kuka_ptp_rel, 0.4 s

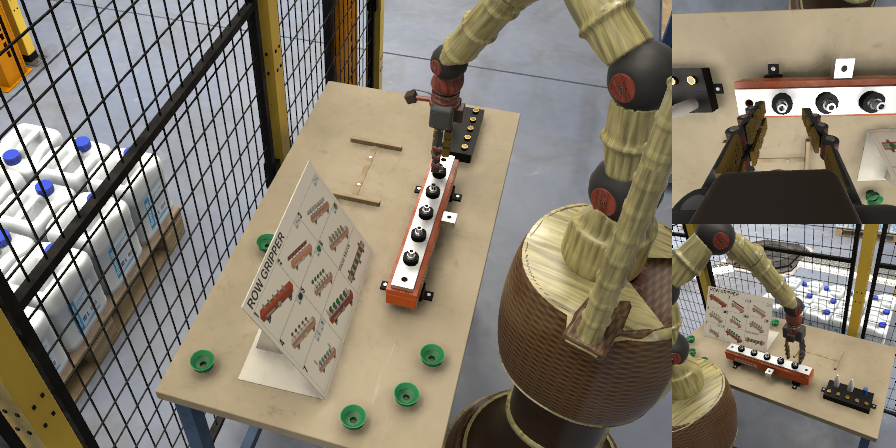R joints 18 9 39 100 0 31 142, 499 -149 968, 1 -1 -100, -35 93 -1, 52. Torso joints 303. Base. Camera -142 1054 2136, 44 -54 -72, -79 -61 -2

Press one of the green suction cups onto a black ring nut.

PTP_REL {A1 -6.33, A2 5.13, A3 -3.03, A4 -7.04, A5 0.21, A6 5.26, A7 0.08}
GRIP(70.1)
